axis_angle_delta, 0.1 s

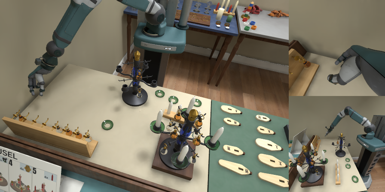R 566 -490 109, 64 14 -76, -15 -94 -30, 23, tips 15 20 124, 15 74 126, 7 43 74. Base. Camera 1090 70 785, -68 -5 -73, -16 98 8

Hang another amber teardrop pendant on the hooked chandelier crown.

position: 5.1 -1.2 -0.4; rotation: -0.46 -0.04 0.89 3.9; gripper: 2.3; thumb: 0.0 0.0 0.0; index: 0.0 0.0 0.0; middle: 0.0 0.0 0.0
